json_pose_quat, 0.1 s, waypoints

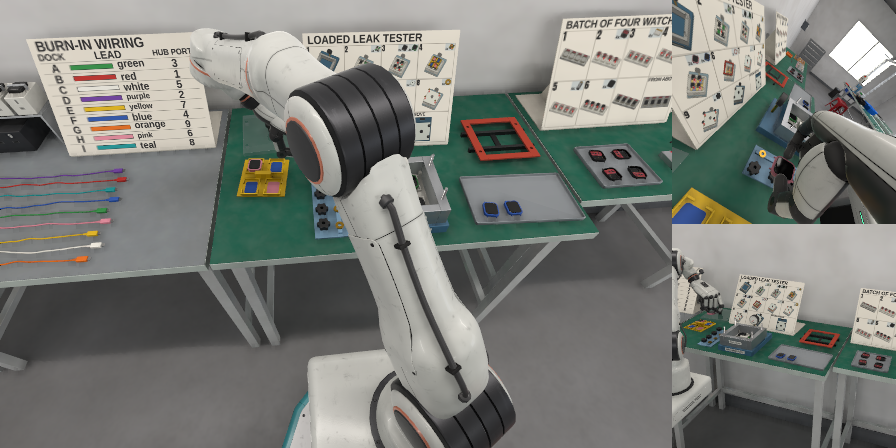R 623 157 117, -1 -3 -100, -10 -99 4, 17, tips 24 39 155, 24 91 156, 9 63 89, -15 60 80, -31 59 73. Base. Head -6 54. Camera 14 150 673, 58 -6 -81, -10 -99 0
{"arm": {"position": [0.623, 0.157, 0.117], "rotation": [0.018, 0.999, -0.048, -0.006], "gripper": 0.017, "thumb": [0.024, 0.039, 0.155], "index": [0.024, 0.091, 0.156], "middle": [0.009, 0.063, 0.089], "ring": [-0.015, 0.060, 0.080], "little": [-0.031, 0.059, 0.073]}, "base": [0.000, 0.000, 0.000], "head": [-0.104, 0.941]}

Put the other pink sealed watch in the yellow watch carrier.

{"arm": {"position": [0.635, 0.212, 0.088], "rotation": [0.011, 0.999, -0.048, -0.005], "gripper": 0.002, "thumb": [0.025, 0.047, 0.151], "index": [0.025, 0.084, 0.153], "ring": [-0.015, 0.061, 0.080], "little": [-0.030, 0.059, 0.073]}, "head": [-0.106, 0.941]}
